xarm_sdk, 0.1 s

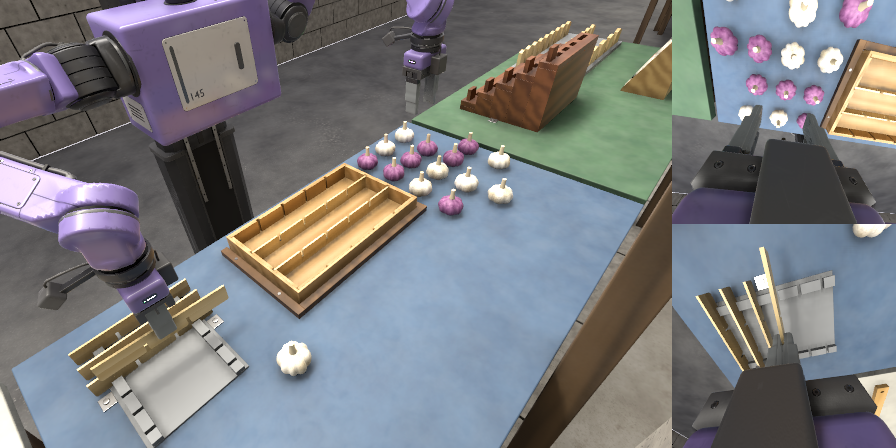R 490 -380 92, 0 0 -100, 100 -5 0, 3. L 441 328 173, 0 0 -100, 2 -100 0, 60. Base. Camera 933 -426 582, -55 51 -66, 71 70 -5
right.set_servo_cartesian([489.7, -380.3, 91.7, 179.9, -0.1, 87.1])
right.set_gripper_position(25)
left.set_servo_cartesian([441.3, 327.7, 172.7, 180.0, -0.2, 0.9])
left.set_gripper_position(543)
base.move(0.0, 0.0, 0.0)

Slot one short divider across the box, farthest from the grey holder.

right.set_servo_cartesian([485.1, -321.1, 103.7, 179.8, 0.0, 76.5])
right.set_gripper_position(0)
left.set_servo_cartesian([441.7, 328.2, 172.2, 179.9, -0.1, 0.9])
